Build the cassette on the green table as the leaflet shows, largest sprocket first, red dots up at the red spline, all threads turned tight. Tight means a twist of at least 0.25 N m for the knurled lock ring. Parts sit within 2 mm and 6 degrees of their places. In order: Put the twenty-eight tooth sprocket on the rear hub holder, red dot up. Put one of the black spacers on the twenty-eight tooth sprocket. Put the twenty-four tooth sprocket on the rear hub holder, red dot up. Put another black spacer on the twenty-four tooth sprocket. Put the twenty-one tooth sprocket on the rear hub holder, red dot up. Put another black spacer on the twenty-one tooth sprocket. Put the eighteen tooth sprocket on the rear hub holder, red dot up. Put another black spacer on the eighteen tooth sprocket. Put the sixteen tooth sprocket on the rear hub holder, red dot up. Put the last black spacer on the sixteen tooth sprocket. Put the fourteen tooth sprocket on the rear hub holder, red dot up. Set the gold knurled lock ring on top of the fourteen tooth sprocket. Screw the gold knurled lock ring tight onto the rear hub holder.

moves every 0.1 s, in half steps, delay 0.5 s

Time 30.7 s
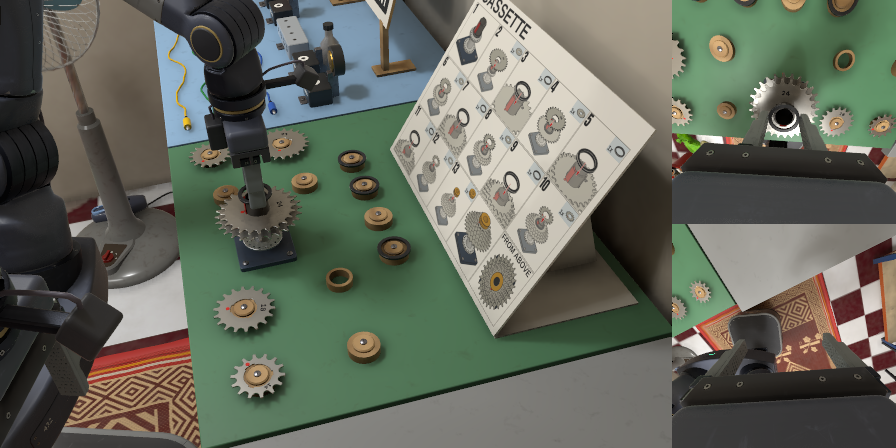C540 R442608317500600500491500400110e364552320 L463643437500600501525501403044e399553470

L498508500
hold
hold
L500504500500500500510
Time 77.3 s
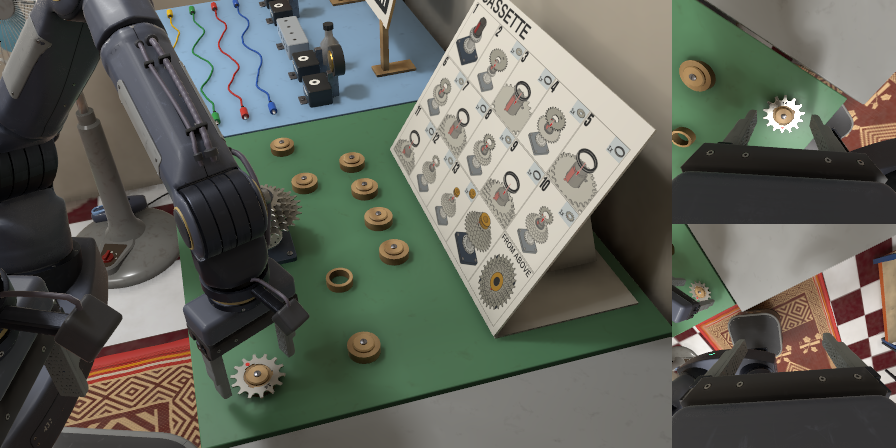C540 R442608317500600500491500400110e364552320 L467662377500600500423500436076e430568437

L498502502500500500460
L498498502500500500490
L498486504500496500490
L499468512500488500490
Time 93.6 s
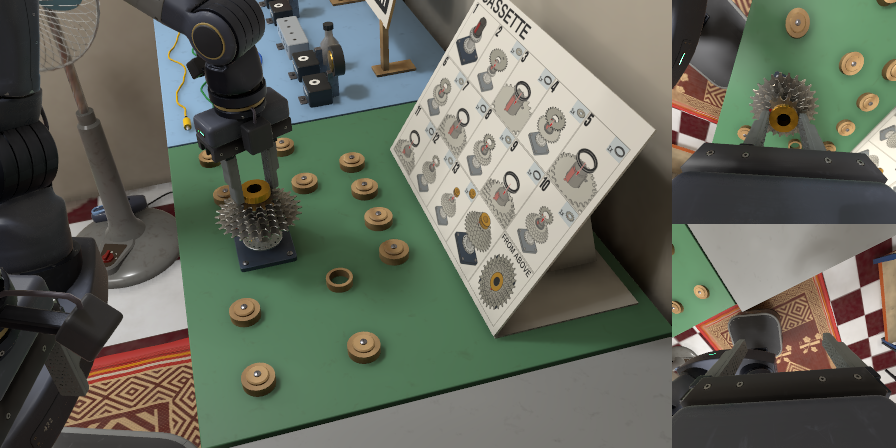C540 R442608317500600500491500400110e364552320 L463642437500600500581500559041e398552468

L500504502500546500500
L500504502500586500500
L500504502500606498500
L500504502500610500500
L500504502500608500500
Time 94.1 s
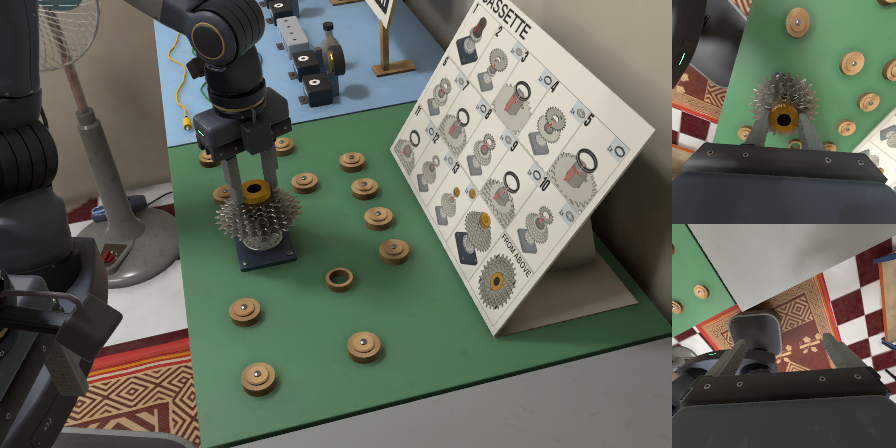C540 R442608317500600500491500400110e364552320 L463642437500600500581501558040e398552468

L500504502500612500500
L500504502500612500500
L500504502498610500500
L500504502498610500500
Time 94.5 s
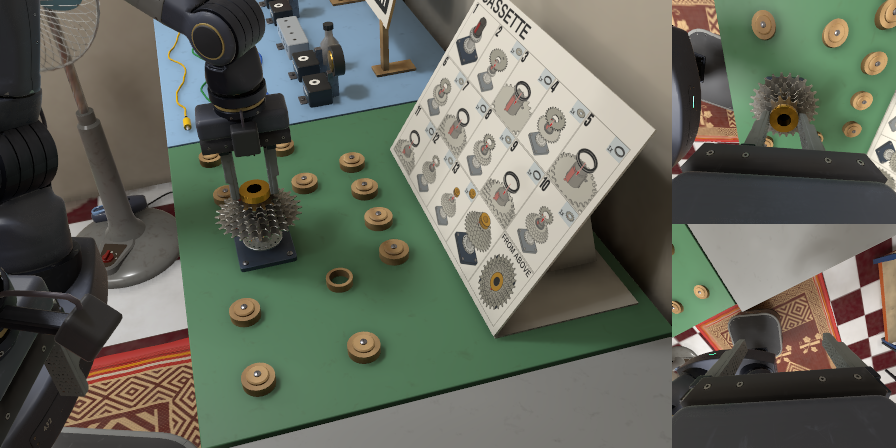C540 R442608317500600500491500400110e364552320 L463642437500600500600500509040e399553469

L500504502500610498500
L500504502500610498500
L500504502500612498500
L500504502498610500500
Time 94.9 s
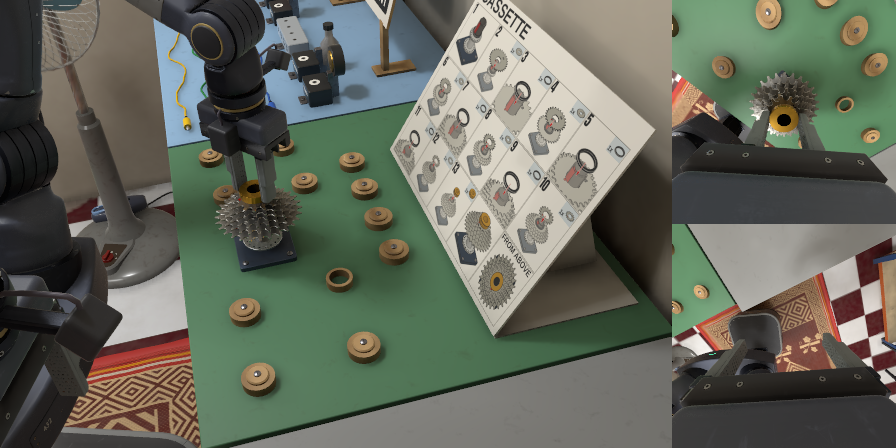C540 R442608317500600500491500400110e364552320 L463642437500600500575500433040e399553470

L500504502498610500500
L500504502500612500500
L500504502500612500500
L500504502498612500500
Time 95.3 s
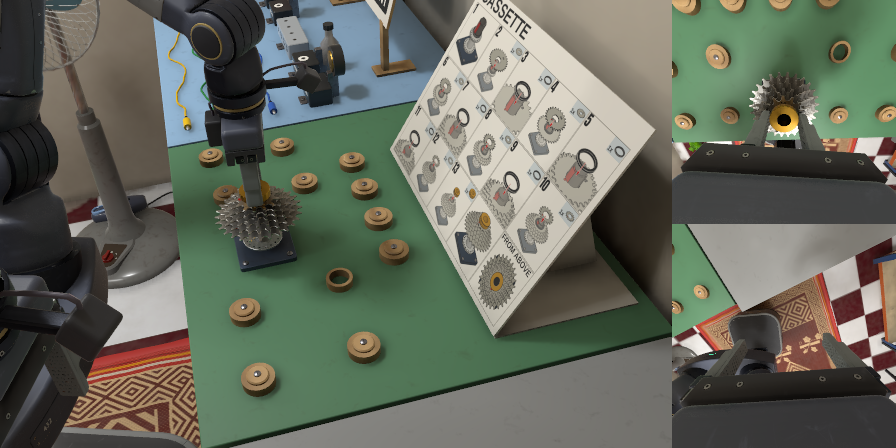C540 R442608317500600500491500400110e364552320 L463642437500600500503500400040e400554472

L500504502498612500500
L500504502498610500500e505506514
L500504502500608500500
L500504502500610500500
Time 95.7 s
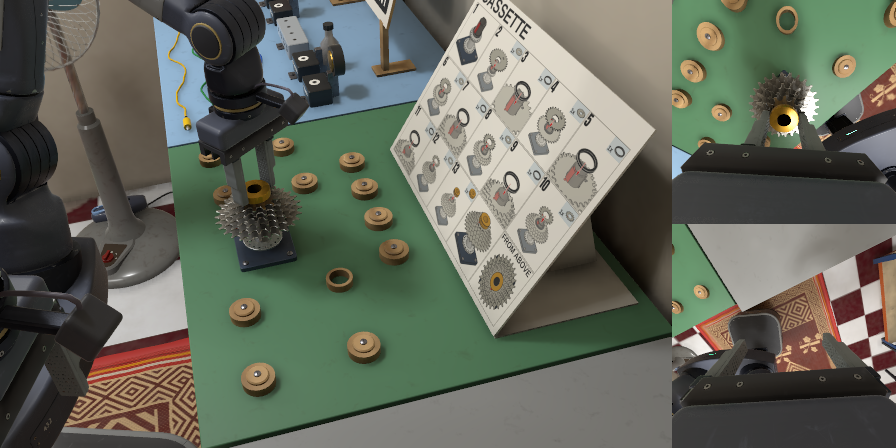C540 R442608317500600500491500400110e364552320 L463642437499600500429500429040e400555474

L500504502500610500500
L500504502500610500500
L500504502500612500500
L500504502500612500500
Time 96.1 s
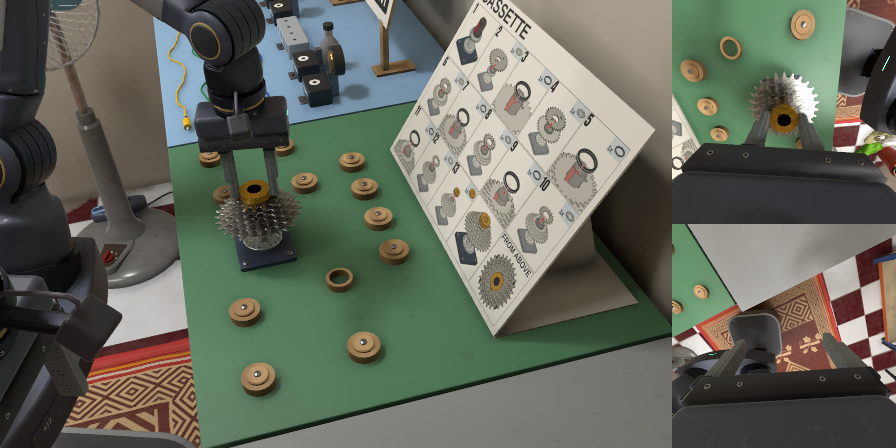C540 R442608317500600500491500400110e364552320 L463642437500600500400500504040e401556476

L500504502500606498500
L500504502500566498500
L500504502500524500500
hold
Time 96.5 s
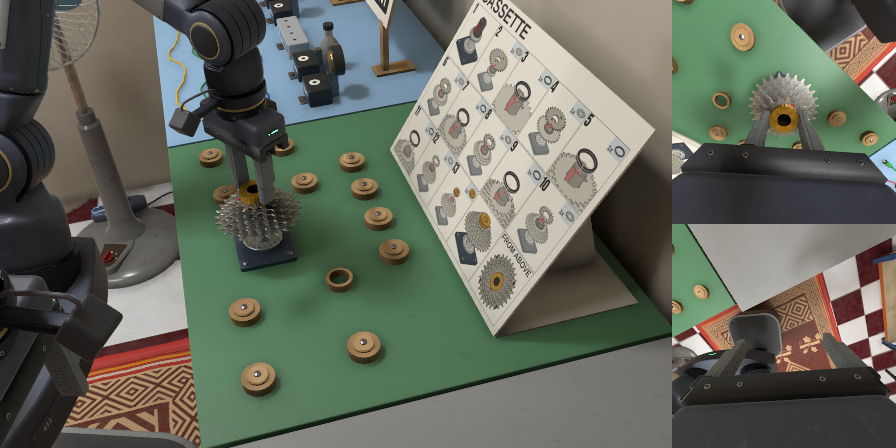C540 R442608317500600500491500400110e364552320 L463642437499600500434500575040e402557478

hold
L500504502500498498510
L500504502498488498500
L500504502498452498500
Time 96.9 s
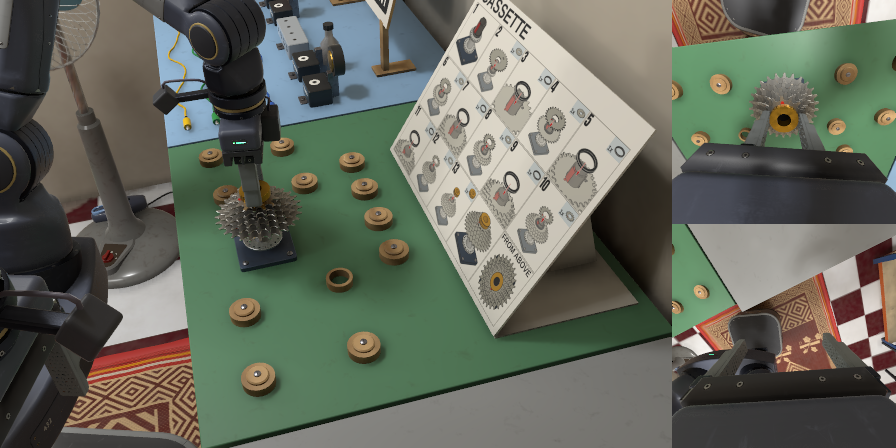C540 R442608317500600500491500400110e364552320 L463642437500600500496500600040e403557480

L498504502500416498500
L498502500500398500500
L498500500500396500500
L498500500500396500500
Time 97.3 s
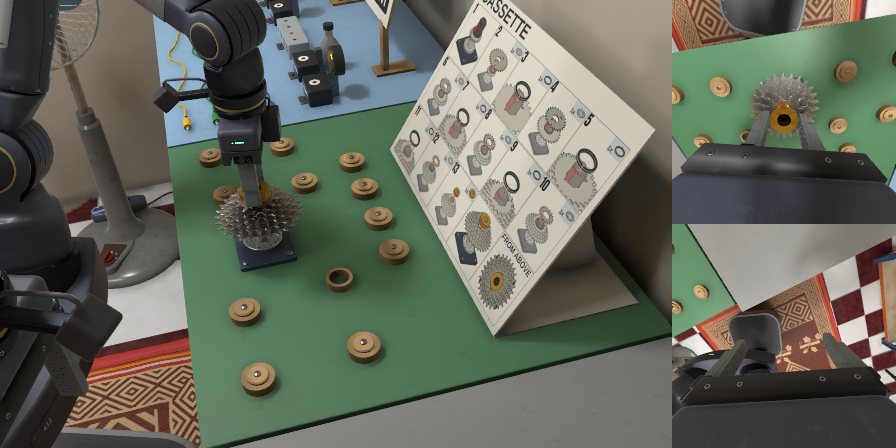C540 R442608317500600500491500400110e364552320 L463642437500600500497500600040e403558480

L498502500500396500500
L498502500500396500500
L498502500500394500500
L498502500498396500500
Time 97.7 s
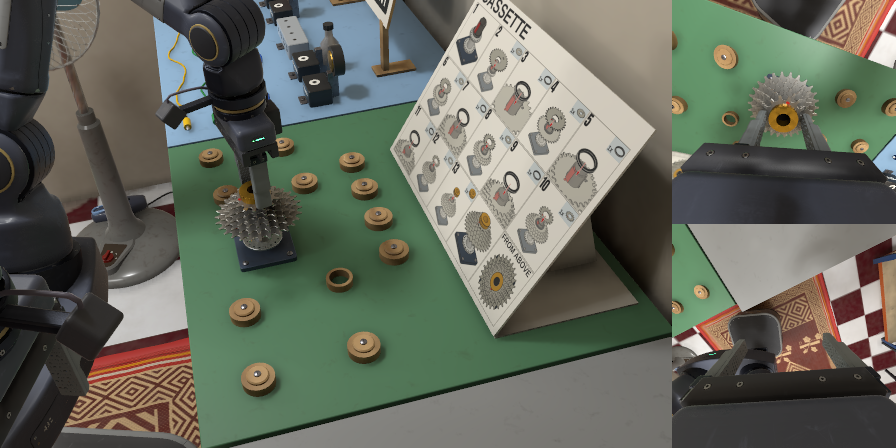C540 R442608317500600500491500400110e364552320 L463643438500600500447500585050e402557478

L498502502498396500500
L498500502500396500500
L498500500500396500500
L498502500500396500500
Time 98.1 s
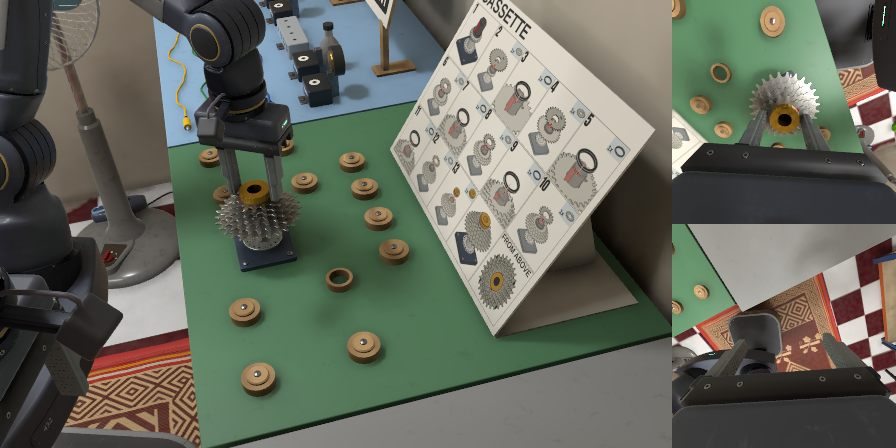C540 R442608317500600500491500400110e364552320 L463643438500600500403500523050e401556476

L498502500500396500500
L498502500498396500500
L498502502498396500500
L498500502500398502500
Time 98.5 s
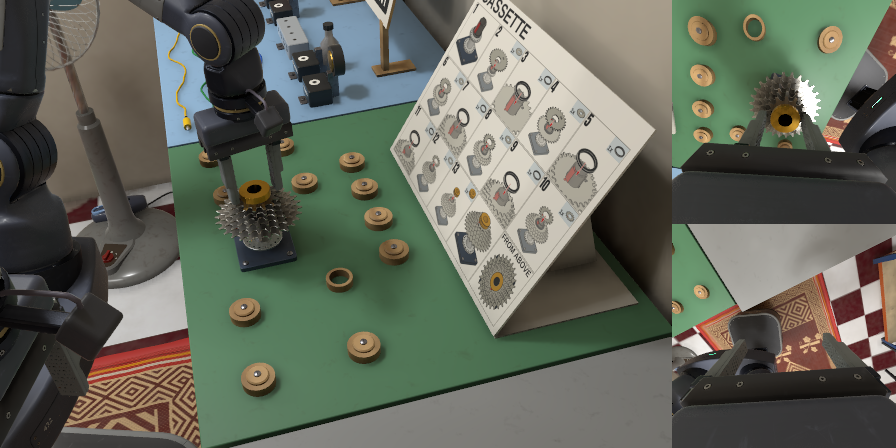C540 R442608317500600500491500400110e364552320 L463643438501600500415500448050e400555475

L498500500500396500500
L498502500500396500500
L498502500498396500500
L500502500498398500500
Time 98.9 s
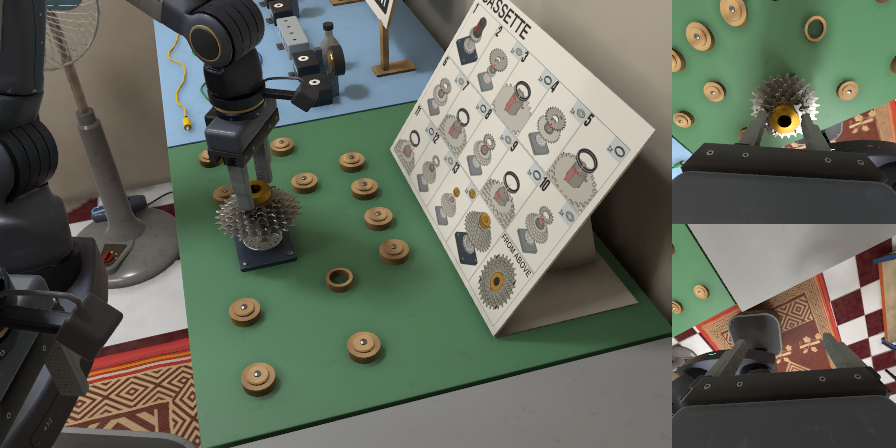C540 R442608317500600500491500400110e364552320 L463643437501600500477500403050e400554473

L498502502500398500500
L498500502500396500500
L498500500500394500500
L498502500500394500500
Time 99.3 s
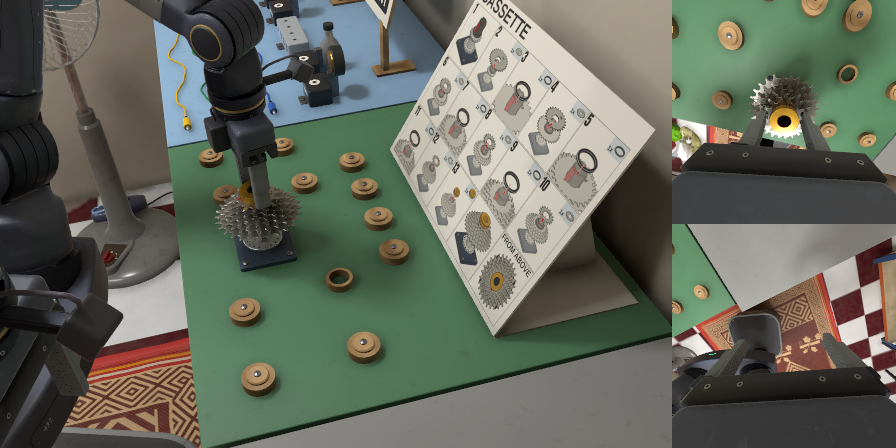C540 R442608317500600500491500400110e364552320 L463643438500600500552500415050e399553471

L498502500500404500460
L498502500500442500460
L498502500500492500460
L498502502500546500500e501504512
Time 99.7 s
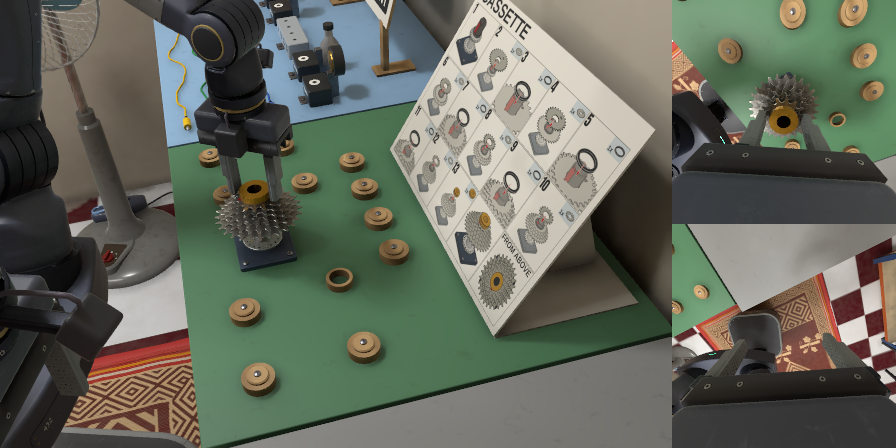C540 R442608317500600500491500400110e364552320 L463643438500600500597500475050e398553469

L500502502500584498460
L500502502500602498500
L500502502500606498500
L500502502500606498500
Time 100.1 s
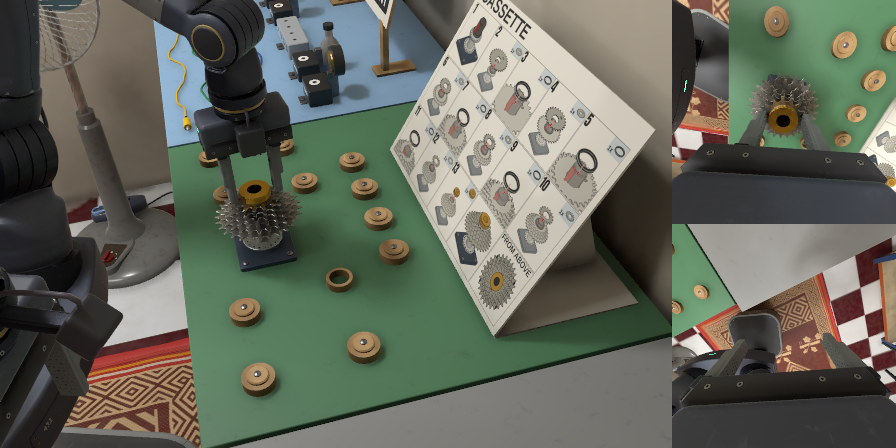C540 R442608317500600500491500400110e364552320 L463643437500600500593500538050e398552468

L500502502500604498500
L500502502500602498500
L500502502500606498500
L500502502500606500500
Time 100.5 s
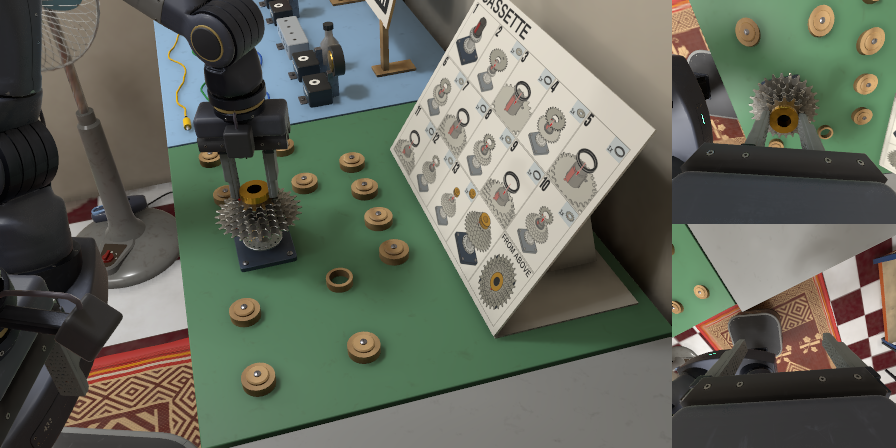C540 R442608317500600500491500400110e364552320 L463643437500600500599500488040e399553470

L500502502500606500500
L500502502500602498500
L500502502500602498500
L500502502500604500500
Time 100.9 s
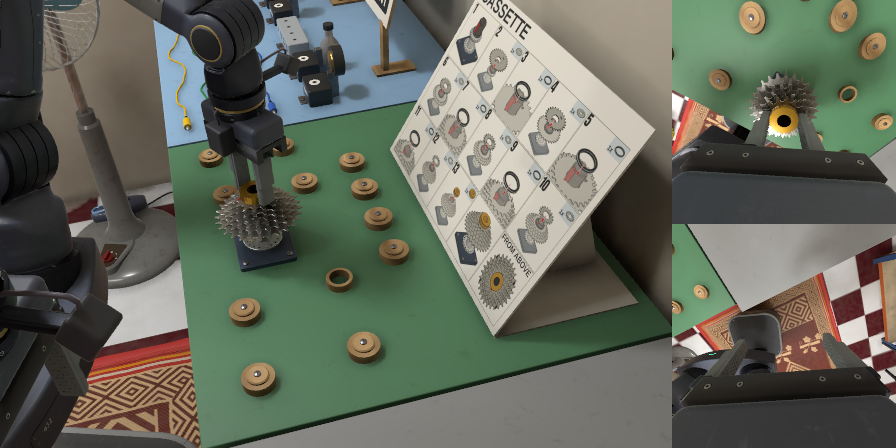C540 R442608317500600500491500400110e364552320 L463643437500600500562500421040e399554471

L500502502500606500500
L500502502500606498500
L500502502500606498500
L500502502500604498500
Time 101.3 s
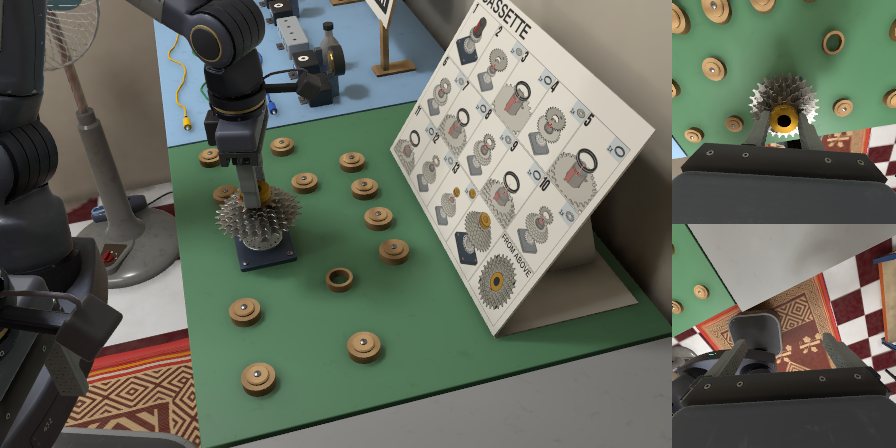C540 R442608317500600500491500400110e364552320 L463643437500600500488500401040e400554473

L500502502500604498500
L500502502500604498500
L500502502500604498500
L500502502500606498500
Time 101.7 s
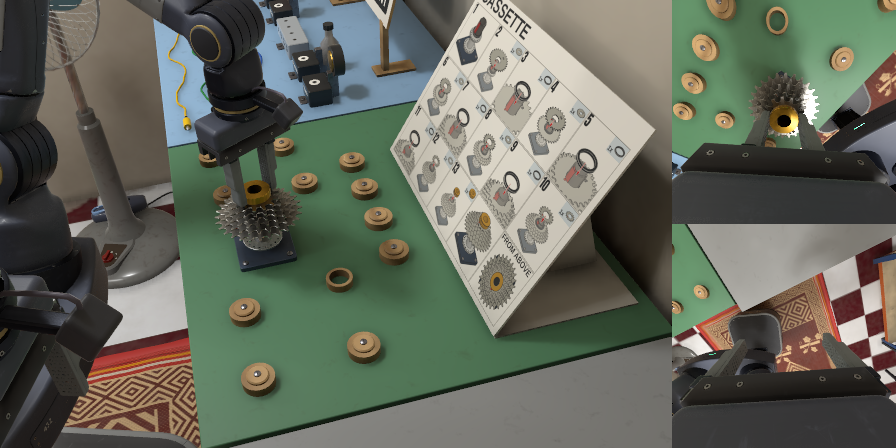C540 R442608317500600500491500400110e364552320 L463643437500600500421500438040e400555474

L500502502500606498500
L500502502500606498500
L500502502500602498500
L500502502500604498500
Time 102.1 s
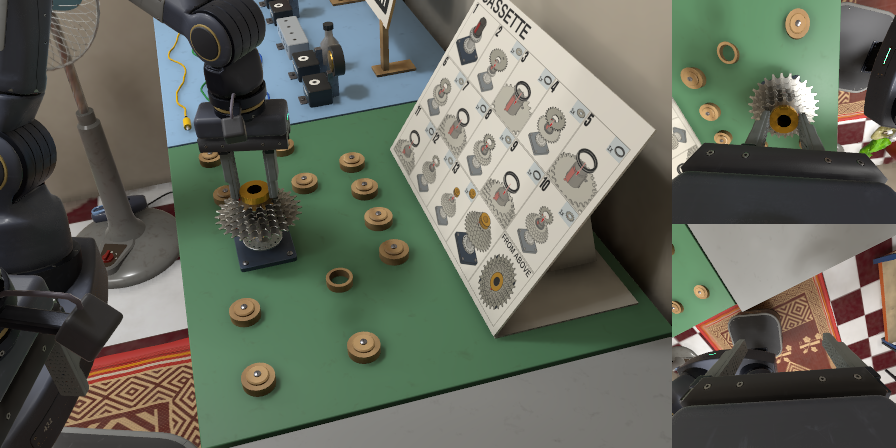C540 R442608317500600500491500400110e364552320 L463643437500600499401500510040e401556476

L500502502500598498500
L500502502500562498500
L500502502498522498500
hold
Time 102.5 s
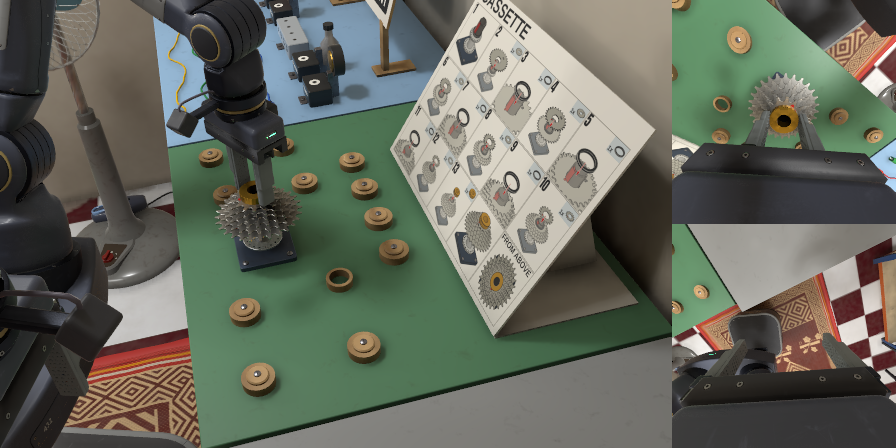C540 R442608317500600500491500400110e364552320 L463643437499600500438500578040e402557478

hold
L502500504500494500510
L502498504500484500500
L502498504500450500500
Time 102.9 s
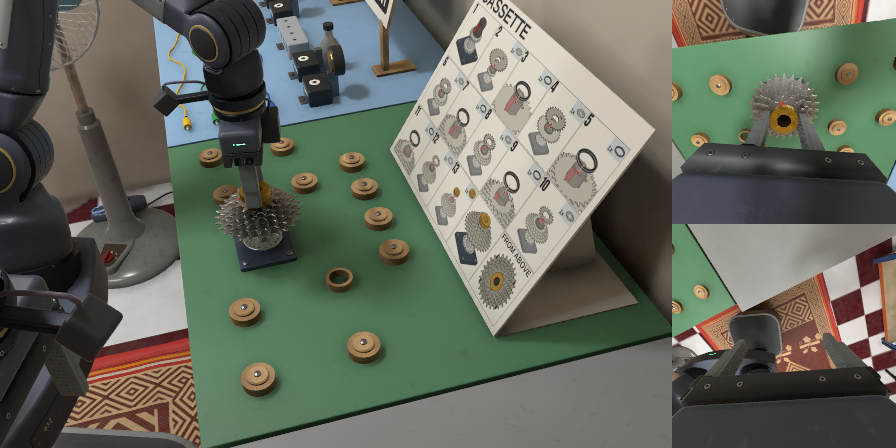C540 R442608317500600500491500400110e364552320 L463643437500600500497500600040e403557479

L500500502500414500500
L498502500500398500500
L496500500500396498500
L498500500500394498500
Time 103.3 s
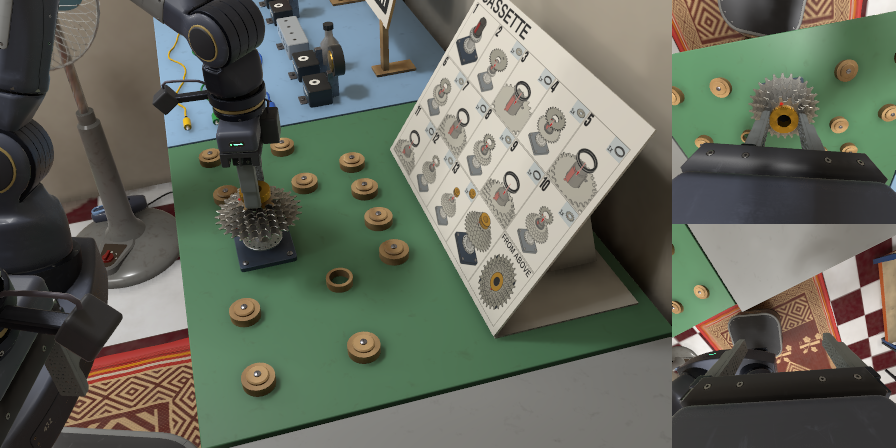C540 R442608317500600500491500400110e364552320 L463643437500600500498500600040e402557479

L498502500500396500500
L498502500500396500500
L498502500500394500500
L498502500498396500500
